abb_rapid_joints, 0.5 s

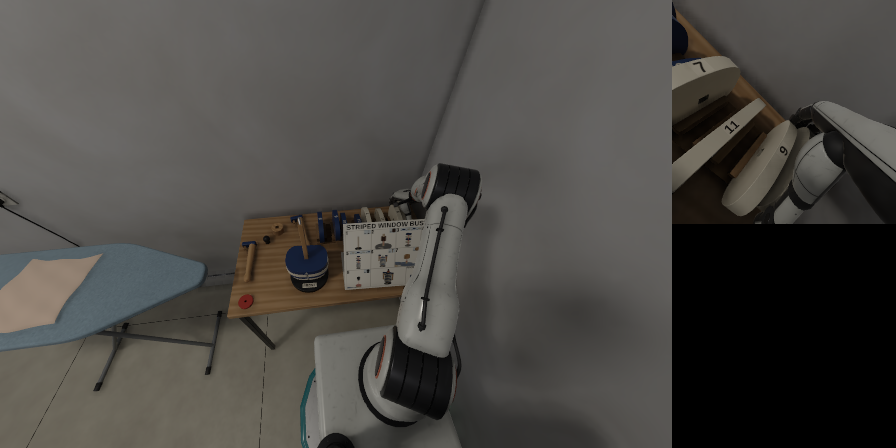R joints 26 58 77 33 23 -75, 743 -280 69, -8 -12 -99, 99 11 -10, 136, tips 22 -29 167, 30 157 171, 6 160 171, -18 156 169, -39 150 144. Torso joints 578. Base. Camera 19 145 920, 64 -8 -77, -13 -99 0
MoveAbsJ [26.4,57.7,76.9,32.8,22.7,-74.8], vmax, fine, tool0;
g_MoveTo 136.3;
Set_thumb [21.8,-29.0,166.7];
Set_index [29.8,156.7,171.4];
Set_middle [5.8,159.9,170.9];
Set_ring [-18.0,156.1,169.3];
Set_little [-39.0,150.5,143.6];
Set_torso [577.7];
Set_base [0.0,0.0,0.0];

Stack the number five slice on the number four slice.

MoveAbsJ [26.3,58.0,76.3,32.7,22.7,-74.6], vmax, fine, tool0;
Set_thumb [21.3,-17.6,171.4];
Set_index [29.8,146.3,177.0];
Set_middle [5.8,150.1,176.0];
Set_ring [-18.0,147.1,172.3];
Set_little [-40.0,145.5,146.6];
Set_base [0.0,-0.1,0.0];
